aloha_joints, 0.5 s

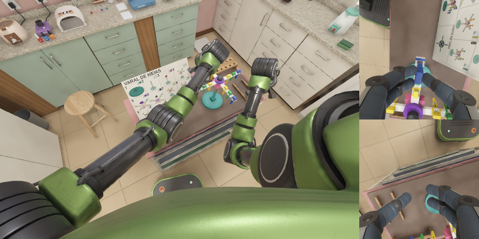R joints 29 12 115 -32 -102 -137, 446 -487 282, 0 3 -100, -6 100 3, 23, tips 0 -21 146, 12 19 147, -12 20 147. L joints -47 52 52 -34 -86 -120, 595 -238 304, -4 1 -100, 96 28 -4, 7, tips 0 12 145, 12 -12 147, -12 -14 146. Torso joints 750. Base. Camera 95 -17 934, 43 -9 -90, -22 -98 0
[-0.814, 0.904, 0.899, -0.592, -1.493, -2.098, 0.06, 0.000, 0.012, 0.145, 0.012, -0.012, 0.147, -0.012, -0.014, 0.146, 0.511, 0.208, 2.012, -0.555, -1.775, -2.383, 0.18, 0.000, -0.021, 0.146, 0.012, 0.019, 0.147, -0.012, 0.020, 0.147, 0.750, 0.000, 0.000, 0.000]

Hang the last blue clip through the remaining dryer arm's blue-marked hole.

[-0.814, 0.903, 0.874, -0.593, -1.475, -2.086, 0.00, 0.000, 0.004, 0.142, 0.012, -0.004, 0.144, -0.012, -0.006, 0.144, 0.511, 0.208, 2.012, -0.555, -1.775, -2.383, 0.18, 0.000, -0.021, 0.146, 0.012, 0.019, 0.147, -0.012, 0.020, 0.147, 0.750, 0.000, 0.000, 0.000]
